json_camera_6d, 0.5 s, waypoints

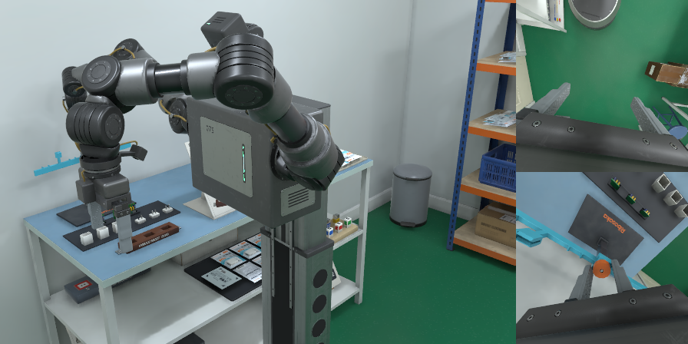R -644 -74 2005, 2 93 38, 7 38 -92, 35. L -271 112 991, 2 93 38, 64 28 -72, 110. Base. Camera 1703, -2 -93 -38
{"right": {"position": [-0.644, -0.074, 2.005], "rotation": [0.997, -0.049, 0.059, 0.074, 0.376, -0.924], "gripper": 0.035}, "left": {"position": [-0.271, 0.112, 0.991], "rotation": [0.770, -0.254, 0.585, 0.638, 0.278, -0.719], "gripper": 0.110}, "base": [0.000, 0.000, 0.000]}

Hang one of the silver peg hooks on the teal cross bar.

{"right": {"position": [-0.630, -0.102, 1.992], "rotation": [0.989, -0.077, 0.124, 0.143, 0.370, -0.918], "gripper": 0.035}, "left": {"position": [-0.271, 0.112, 0.991], "rotation": [0.770, -0.254, 0.585, 0.638, 0.278, -0.719], "gripper": 0.110}, "base": [0.000, 0.000, 0.000]}
